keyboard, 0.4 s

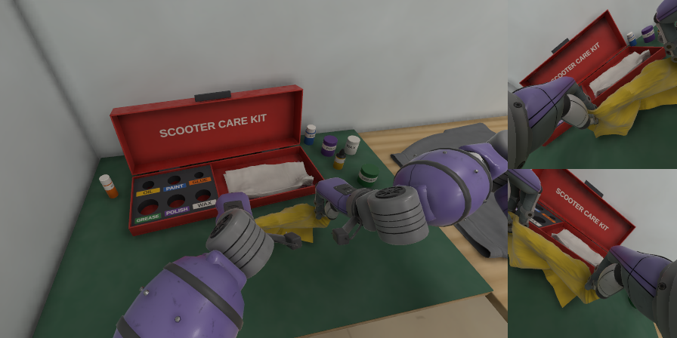R 155 471 361, -7 98 20, -31 -21 93, 0, tips 11 52 118, 20 40 122, 2 59 125, -13 47 122. L -29 470 325, -4 98 21, 18 21 -96, 0, tips 13 -39 124, 22 -49 125, 3 -48 126, -13 -47 122. Base. Camera 550, 0 68 73, 100 0 0

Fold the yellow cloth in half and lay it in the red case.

R> d1 f2 s3 L> d1 f2 s4
